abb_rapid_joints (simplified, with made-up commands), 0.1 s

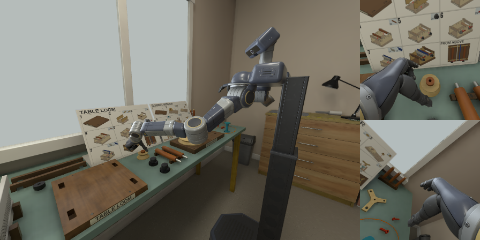R joints 89 83 -48 107 67 -78 12, 461 -458 412, 36 -23 -90, 92 -7 38, 96, tips 15 -12 123, 21 106 124, 4 106 125, -13 107 122, -28 104 102. L joints 68 65 -75 45 100 -52 -15, 587 491 76, 13 -48 -87, -97 -26 0, 72, tips 15 12 123, 15 -106 124, 6 -43 78, -10 -40 66, -22 -39 60. Torso joints 709. Base. Camera -133 910 438, 65 -73 -21, -75 -66 0
T_ROB_R: MoveAbsJ [88.7,82.8,-47.8,107.5,66.8,-78.0,11.9], v10, fine, tool0;
T_ROB_R: g_MoveTo 96.0;
T_ROB_R: Set_thumb [15.0,-12.0,123.1];
T_ROB_R: Set_index [21.1,105.7,124.2];
T_ROB_R: Set_middle [4.0,106.3,125.3];
T_ROB_R: Set_ring [-12.5,106.7,121.6];
T_ROB_R: Set_little [-28.2,104.4,102.2];
T_ROB_L: MoveAbsJ [67.6,65.0,-74.6,44.8,100.5,-51.9,-15.4], v10, fine, tool0;
T_ROB_L: g_MoveTo 71.7;
T_ROB_L: Set_thumb [15.0,12.2,122.9];
T_ROB_L: Set_index [15.2,-105.6,123.7];
T_ROB_L: Set_middle [5.8,-43.4,78.1];
T_ROB_L: Set_ring [-10.1,-40.1,65.9];
T_ROB_L: Set_little [-21.6,-39.1,59.5];
Set_torso [708.6];
Set_base [0.0,0.0,0.0];

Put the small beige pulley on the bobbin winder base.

T_ROB_L: MoveAbsJ [67.4,64.8,-74.6,44.7,100.4,-51.7,-15.4], v10, fine, tool0;
T_ROB_L: g_MoveTo 60.0;
T_ROB_L: Set_thumb [15.0,2.0,123.9];
T_ROB_L: Set_index [15.2,-98.1,125.2];
T_ROB_L: Set_middle [5.8,-43.9,74.7];
T_ROB_L: Set_ring [-10.2,-40.2,65.8];
T_ROB_L: Set_little [-21.3,-39.2,59.6];
